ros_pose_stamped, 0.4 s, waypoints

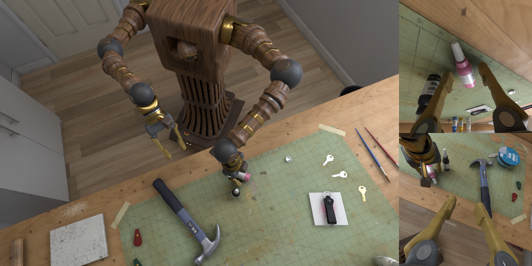R 584 199 163, 40 59 -70, 82 -57 0, 39. L 542 420 22, -1 28 -96, -100 -4 0, 52. Camera 754 441 861, -33 -25 -91, -41 91 -10
right_pose: {position: {x: 0.5838, y: 0.1993, z: 0.1629}, orientation: {x: -0.816, y: -0.429, z: -0.342, w: 0.182}}
right_gripper: {position: 0.0391}
left_pose: {position: {x: 0.5419, y: 0.4202, z: 0.0219}, orientation: {x: -0.715, y: 0.685, z: 0.101, w: 0.098}}
left_gripper: {position: 0.0524}

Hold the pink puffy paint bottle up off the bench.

right_pose: {position: {x: 0.5842, y: 0.1994, z: 0.1629}, orientation: {x: -0.816, y: -0.429, z: -0.342, w: 0.182}}
left_pose: {position: {x: 0.5417, y: 0.4200, z: 0.0208}, orientation: {x: -0.715, y: 0.685, z: 0.100, w: 0.098}}
left_gripper: {position: 0.0214}
